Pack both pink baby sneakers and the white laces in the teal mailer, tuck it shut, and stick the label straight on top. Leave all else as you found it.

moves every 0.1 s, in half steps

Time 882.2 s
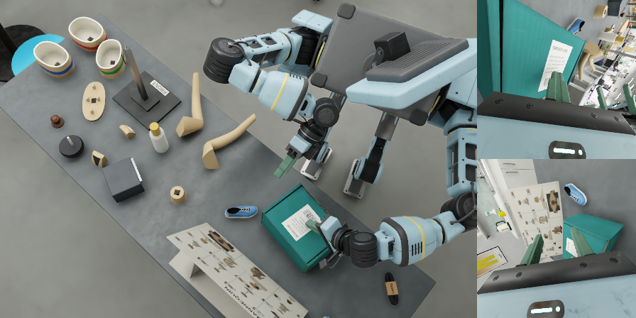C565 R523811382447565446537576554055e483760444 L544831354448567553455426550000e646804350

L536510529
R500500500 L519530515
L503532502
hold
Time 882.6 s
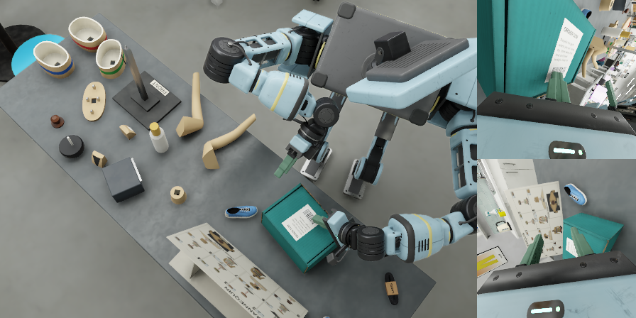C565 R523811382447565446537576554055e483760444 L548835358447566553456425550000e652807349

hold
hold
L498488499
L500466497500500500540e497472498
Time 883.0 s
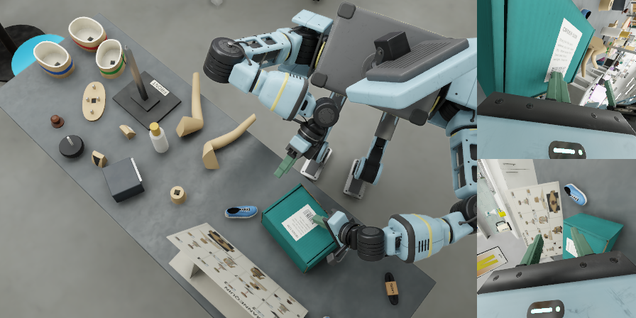C565 R523811382447565446537576554055e483760444 L548833358447566553456425549000e652807349

L506438489500500500540e501462498
L516426477500500500540e501464498
L527436453500500500540e506470499
L541452430500500500528e510476500
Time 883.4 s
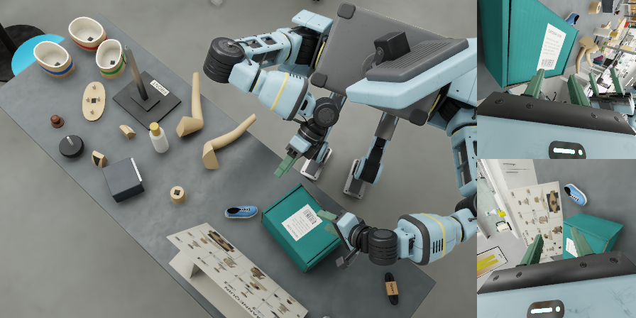C565 R523811382447565446537576554055e483760444 L553820350447567553455425550054e652799349

L548464421
L550468422
L545470428
L538474436
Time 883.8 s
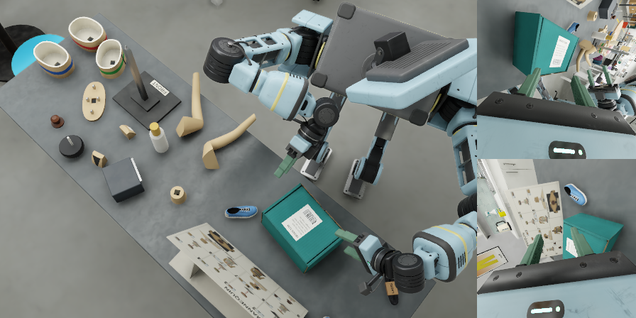C565 R523811382447565446537576554055e483760444 L563812334447566553456425550060e653795349

L527482453
L519488469
L508494486
hold
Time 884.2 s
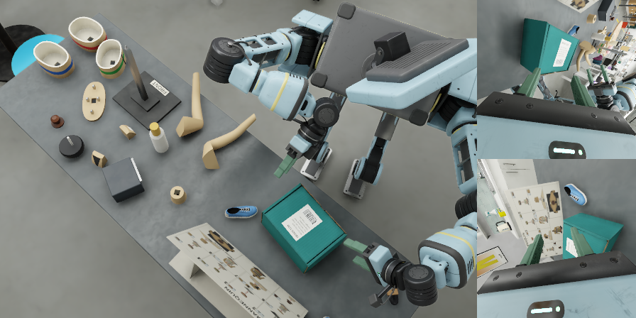C565 R523811382447565446537576554055e483760444 L566810328447566553456425550060e651793349

hold
hold
hold
hold
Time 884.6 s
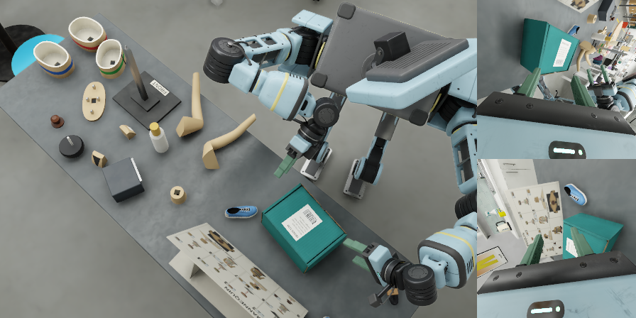C565 R523811382447565446537576554055e483760444 L566810328447567553456425550060e650793349

hold
hold
hold
hold
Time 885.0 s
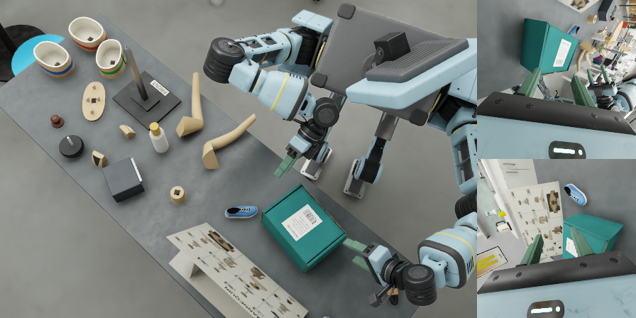C565 R523811382447565446537576554055e483760444 L566810328447567553456425550060e650793349

done
